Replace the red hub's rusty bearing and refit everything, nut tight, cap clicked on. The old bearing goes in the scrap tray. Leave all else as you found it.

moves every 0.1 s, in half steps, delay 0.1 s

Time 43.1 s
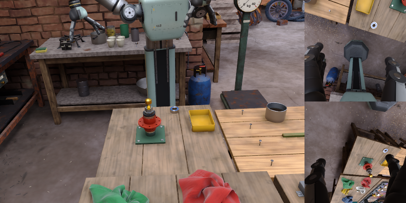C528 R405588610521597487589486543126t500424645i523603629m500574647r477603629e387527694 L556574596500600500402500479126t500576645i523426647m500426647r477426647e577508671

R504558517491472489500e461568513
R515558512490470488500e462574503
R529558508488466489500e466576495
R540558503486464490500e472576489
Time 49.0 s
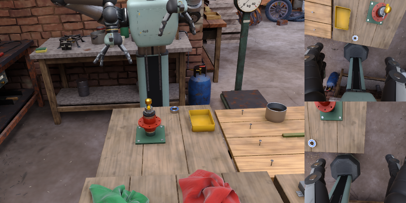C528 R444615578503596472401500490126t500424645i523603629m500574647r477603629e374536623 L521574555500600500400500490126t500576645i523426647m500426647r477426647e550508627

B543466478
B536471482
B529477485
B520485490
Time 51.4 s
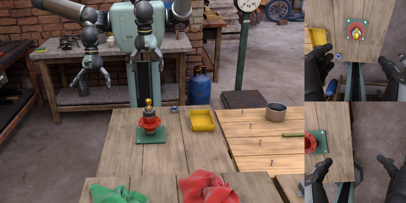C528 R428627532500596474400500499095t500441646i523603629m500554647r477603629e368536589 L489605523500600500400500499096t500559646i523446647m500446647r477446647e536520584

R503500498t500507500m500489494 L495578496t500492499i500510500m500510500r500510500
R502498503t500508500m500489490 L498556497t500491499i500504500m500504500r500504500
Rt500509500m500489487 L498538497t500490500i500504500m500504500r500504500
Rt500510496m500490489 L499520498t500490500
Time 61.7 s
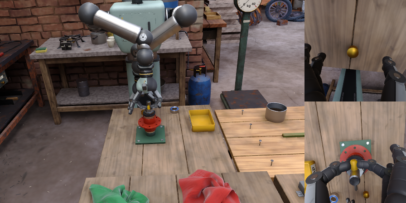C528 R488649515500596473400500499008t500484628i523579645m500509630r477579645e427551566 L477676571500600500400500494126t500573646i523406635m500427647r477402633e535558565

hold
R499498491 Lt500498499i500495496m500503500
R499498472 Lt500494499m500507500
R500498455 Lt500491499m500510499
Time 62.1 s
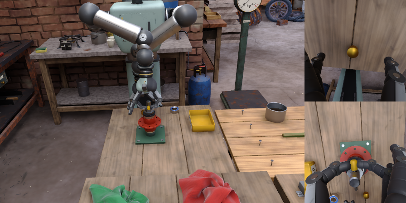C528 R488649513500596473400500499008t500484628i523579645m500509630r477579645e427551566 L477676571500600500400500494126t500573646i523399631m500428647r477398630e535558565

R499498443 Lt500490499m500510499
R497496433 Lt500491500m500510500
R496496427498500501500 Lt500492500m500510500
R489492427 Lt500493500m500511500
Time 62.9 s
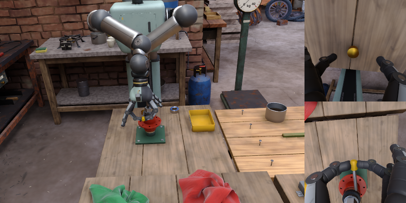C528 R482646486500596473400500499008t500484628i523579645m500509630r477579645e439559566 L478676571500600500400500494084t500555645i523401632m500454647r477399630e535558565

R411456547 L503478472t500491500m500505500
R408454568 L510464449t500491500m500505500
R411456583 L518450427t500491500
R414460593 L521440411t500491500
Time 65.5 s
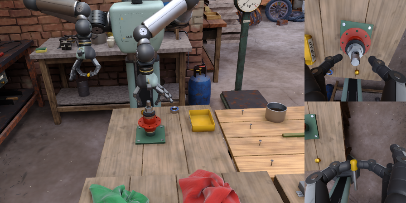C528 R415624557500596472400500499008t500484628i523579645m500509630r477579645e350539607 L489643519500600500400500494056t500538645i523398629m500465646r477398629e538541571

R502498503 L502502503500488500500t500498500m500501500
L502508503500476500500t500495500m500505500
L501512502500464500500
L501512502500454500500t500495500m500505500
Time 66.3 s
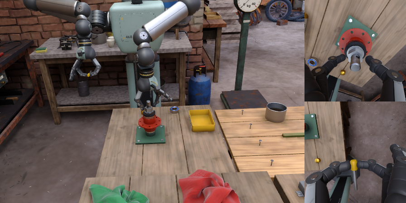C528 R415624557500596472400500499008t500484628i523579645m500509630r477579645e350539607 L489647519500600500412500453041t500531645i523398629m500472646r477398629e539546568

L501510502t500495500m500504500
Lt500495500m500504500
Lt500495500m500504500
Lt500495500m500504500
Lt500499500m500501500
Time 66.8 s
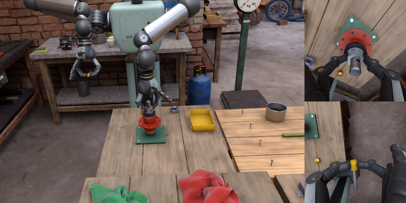C528 R415624557500596472400500499008t500484628i523579645m500509630r477579645e350539607 L489649519500600500414500450030t500525645i523398629m500477647r477398629e539548568

Rt500509496i500499500m500485490r500499500 L502500503t500484494i500503503m500523490r500503502
Lt500470486i500505504m500543475r500506505
Lt500461477i500506505m500553460r500506505
Li500506505m500552461r500506505
Lt500461477i500506505m500552461r500506505
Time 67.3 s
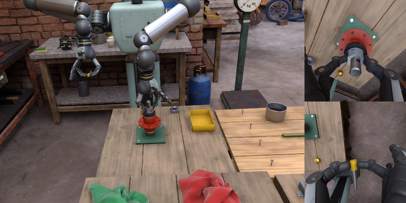C528 R415624557500596472400500499008t500484629i523577645m500509630r477577645e350539607 L489649519500600500414500450025t500523644i523402633m500480645r477402633e539548568

Lt500462478i500507505r500507505
Li500507505r500507504
L502496503498496501500i500507504r500507504
L502496503498482501500i500507504r500507504
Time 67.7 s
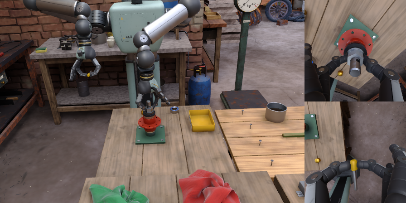C528 R415624557500596472400500499008t500484629i523578645m500509630r477578645e350539607 L489649519500600500414500450025t500522644i523409638m500480645r477410639e539548568

L502496503500464500500i500506504r500507504
L502496503500440500500i500506503r500507504
L502496503500422500500
L502496503500406500500i500502501r500504502
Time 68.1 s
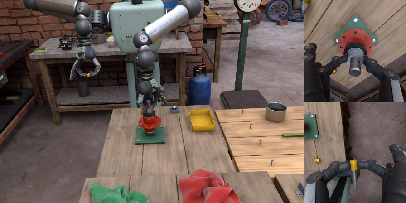C528 R415624557500596472400500499008t500484629i523578645m500509630r477578645e350539607 L489649519500600500429500429025t500522644i523416643m500480645r477418643e540550567

L502496503500398500500i500503501
L502496503497392499500e498508497
L501496502499392498500e496500500
L501496502500390500500e493498500
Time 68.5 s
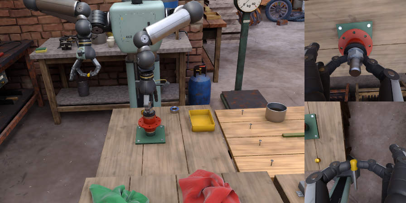C528 R415624557500596472400500499008t500484629i523578645m500509630r477578645e350539607 L489649519500600500494500400025t500522644i523421644m500480645r477421645e542554566

L501496502500400500500
L501496502498438501500
L501496502498476501500
hold
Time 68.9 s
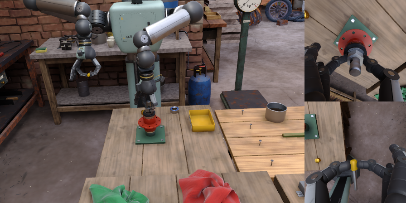C528 R415624557500596472400500499008t500484629i523578645m500509630r477578645e350539607 L489649519500600500558500418025t500522644i523422645m500480645r477421645e542555566

hold
Lt500470485i500501500m500543474r500501500e491494501
L501494502t500489496i500501500m500517494
Lt500501500i500499500m500500501r500499500
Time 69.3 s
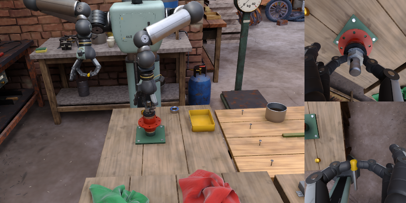C528 R415624557500596472400500499008t500484629i523578645m500509630r477578645e350539607 L489649519500600500559500420025t500522644i523422645m500480645r477422645e542555566

Li500499500r500499500
Lm500500499
L502500503498500497500t500500499m500500499
L500506507488500489500t500502500m500499499e483484504
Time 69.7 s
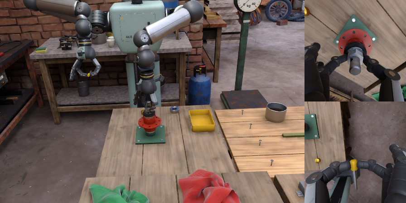C528 R415624557500596472400500499008t500484629i523578645m500509630r477578645e350539607 L489648519500600500559500420030t500524644i523421645m500477647r477421645e542554566

L496512512477500482500t500507500i500492496m500494500r500492496
L494516516470500479500t500513500i500486492m500488500r500487492
L494516516471500481500t500517500i500484490m500483501r500486492
L494510513483500487500t500517500i500487491m500485501r500487491
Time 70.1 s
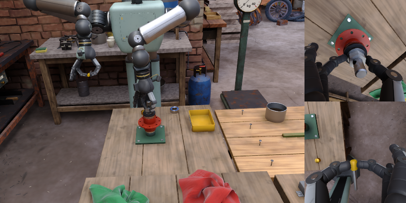C528 R415624557500596472400500499008t500484629i523578645m500509630r477578645e350539607 L488651520511598486558482421039t500530644i523415642m500474645r477415642e538551567

L495510510t500508500i500489492m500482502r500488491
L498508508t500501500i500492494m500486502r500494495
L500500512i500494496m500498501r500492493
L506496532t500497500m500503500r500496496
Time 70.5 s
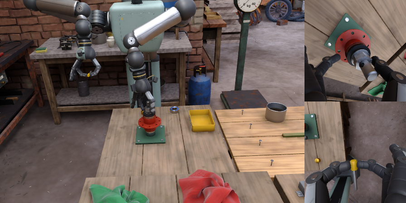C528 R415624557500596472400500499008t500484629i523578645m500509630r477578645e350539607 L486652522517596478557473423067t500543644i523400632m500459646r477403634e534551566

L512496552m500504500r500496496e518486505
L505496556t500496500r500496496e505476508
L488496548t500493500i500499499r500496496e487474509
L474496526t500493500i500498498r500496496e470486505
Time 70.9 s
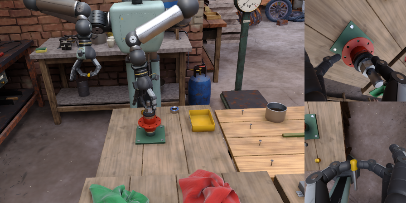C528 R415624557500596472400500499008t500484629i523578645m500509630r477578645e350539607 L488652530516596478557473423065t500544645i523399631m500461646r477402633e537548568

L464498506t500494500
L465498482t500498500
L467498464
L482500452t500504501r500496496
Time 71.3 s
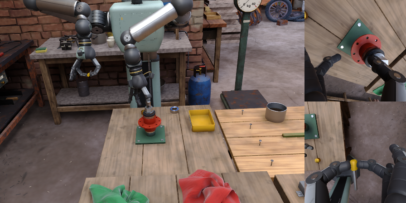C528 R415624557500596472400500499008t500484629i523578645m500509630r477578645e350539607 L481652532517596478557473423056t500535644i523399631m500462647r477402633e530547568

L500500448t500507501
L521498458t500510501
L534498476t500511501
R505496504500500500500 L542498499t500509501r500496496
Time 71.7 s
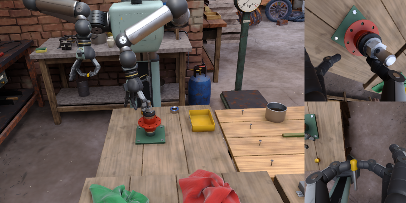C528 R414624557500596472400500499008t500484629i523578645m500509630r477578645e350539607 L478652523516596478557473422056t500535645i523399631m500462647r477402633e526549568

L543498520t500507501
L536496538
L524496549
L507498552t500496499r500496496
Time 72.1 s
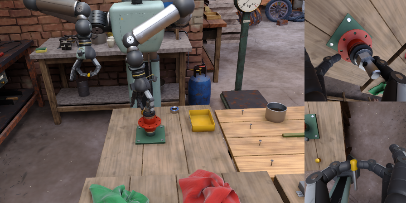C528 R415624557500596472400500499008t500484629i523578645m500509630r477578645e350539607 L486652525516596478557473422068t500547646i523399631m500462647r477402633e534548568

L490498544t500493499e495492503
L474498526t500492499
L467498507t500492499
R501500502 L463498486t500492499
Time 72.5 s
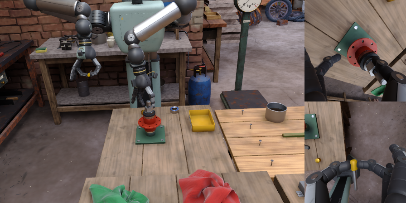C528 R415624557500596472400500499008t500484629i523578645m500509630r477578645e350539607 L485651533517596478558473423065t500545645i523399631m500462647r477403634e534546568

L462496463t500495500r500496496
L477498448
L497500447t500505501
L519500459t500508502
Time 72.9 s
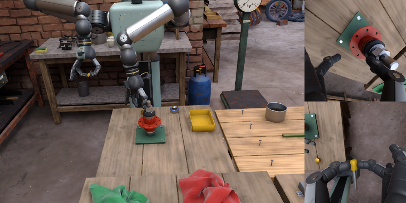C528 R415624557500596472400500500008t500484629i523578645m500509630r477578645e350539607 L478651528517596478557473423052t500531643i523399631m500462647r477403634e526548568

L534498476t500510501
L542496499t500509501r500496497
L543498520t500508501
L536498538t500504500
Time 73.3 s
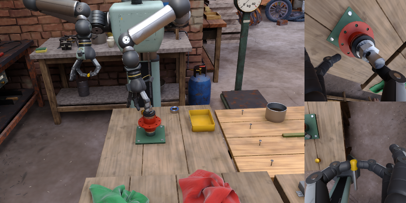C528 R415624557500596472400500499008t500484629i523578645m500509630r477578645e350539607 L482651521516596478557473422061t500540645i523399631m500462647r477403634e529548568

L525496550r500496496
L507496552t500496500e512488504
L490498547t500493500r500496497
L475498528t500492500
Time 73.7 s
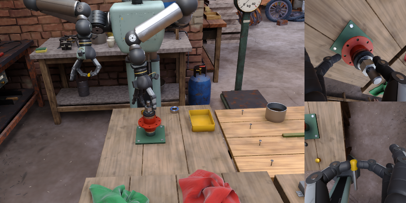C528 R415624557500596472400500499008t500484629i523578645m500509630r477578645e350539607 L488651530516596478557473423068t500547645i523399631m500462647r477401632e536546568

L465498508t500492499
L461498484t500493499r500499499
L462498463t500495499
L479500449
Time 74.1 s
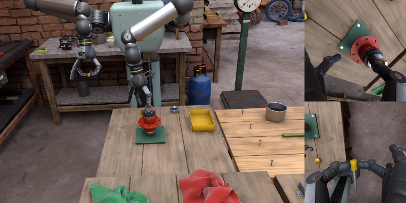C528 R415624558500596472400500499008t500484629i523578645m500509630r477578645e350539607 L482651533517596479558473423057t500536644i523399631m500462647r477397629e530546568

L498500449t500505501
L519500459t500508502
L533498477t500510502
L542496499t500509501
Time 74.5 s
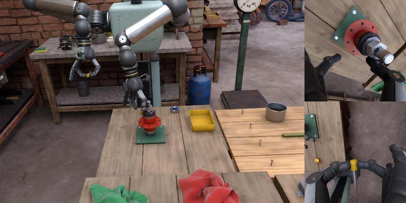C528 R414624557500596473400500500008t500484629i523578645m500509630r477578645e350539607 L478651523517596478557473422054t500533644i523399631m500462647r477398629e526548568

L543496520t500508501
L539498539t500504500
L525498550e527486504
L507498552t500496500
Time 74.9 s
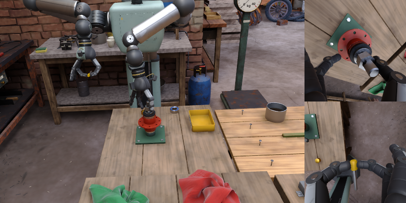C528 R415624557500596472400500499008t500484629i523578645m500509630r477578645e350539607 L486651525516596478557473422067t500547645i523399631m500462647r477398629e534547568

L490496544t500494500
L475498528500500500500t500492499
L464498506t500492499
L461498484t500492499
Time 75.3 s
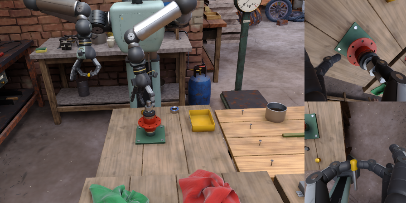C528 R415624557500596472400500499008t500484629i523578645m500509630r477578645e350539607 L486650533517596478557472423065t500544645i523399631m500462647r477398629e534545569

L462498463
L480500451
L498500449t500506501
L519498459t500508501
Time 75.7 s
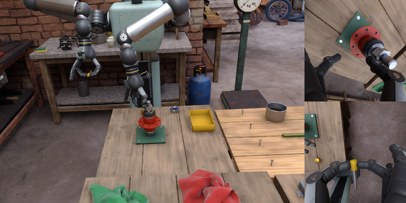C528 R414624557500596472400500500008t500484629i523578645m500509630r477578645e350539607 L478650528517596478557473423052t500531644i523399630m500462647r477398629e527547568

L533498474501500502500t500510501
L547492492511500510500t500509501
L552486503523500518500t500508501
L544480495530498521500
